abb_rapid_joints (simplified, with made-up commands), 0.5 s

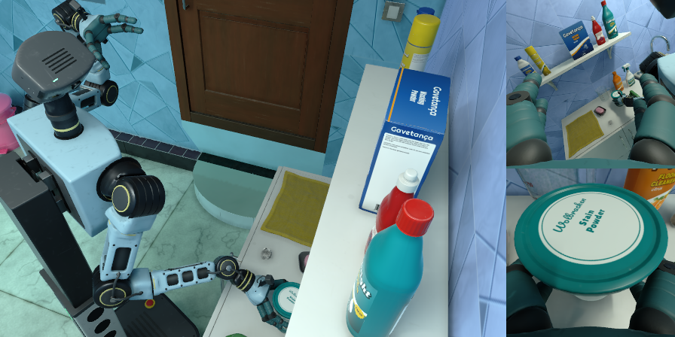R joints -33 -6 28 115 -42 -43 156, 279 -541 919, 34 -79 -50, -92 -40 0, 93, tips 19 -54 131, 19 55 131, -19 51 132, -19 -50 132. L joints 62 24 7 132 -71 84 -101, 276 83 1528, 7 -99 -7, -91 -4 -41, 112, tips 19 66 131, 19 -66 131, -19 -66 131, -19 66 131. Torso joints 850. Camera -195 -838 2024, 53 49 -70, 69 -73 1
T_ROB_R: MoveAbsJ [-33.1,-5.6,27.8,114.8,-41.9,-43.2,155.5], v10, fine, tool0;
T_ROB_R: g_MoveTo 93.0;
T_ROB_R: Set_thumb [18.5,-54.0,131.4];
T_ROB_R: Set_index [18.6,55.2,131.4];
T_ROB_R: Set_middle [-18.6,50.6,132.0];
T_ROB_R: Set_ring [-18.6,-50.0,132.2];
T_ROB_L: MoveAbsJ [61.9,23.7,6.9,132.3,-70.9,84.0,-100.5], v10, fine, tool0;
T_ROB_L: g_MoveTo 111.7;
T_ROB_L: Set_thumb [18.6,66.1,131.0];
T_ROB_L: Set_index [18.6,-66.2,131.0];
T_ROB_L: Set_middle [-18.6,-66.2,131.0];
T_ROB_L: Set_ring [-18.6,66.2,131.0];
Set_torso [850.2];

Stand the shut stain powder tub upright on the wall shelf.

T_ROB_R: MoveAbsJ [-34.6,-4.7,27.4,120.7,-38.1,-47.7,151.9], v50, fine, tool0;
T_ROB_R: g_MoveTo 78.6;
T_ROB_R: Set_thumb [18.7,-38.1,133.0];
T_ROB_R: Set_index [18.6,28.9,132.8];
T_ROB_R: Set_middle [-18.6,28.8,132.9];
T_ROB_R: Set_ring [-18.6,-29.8,133.1];
T_ROB_L: MoveAbsJ [61.8,23.7,7.2,132.5,-70.8,84.0,-100.4], v10, fine, tool0;
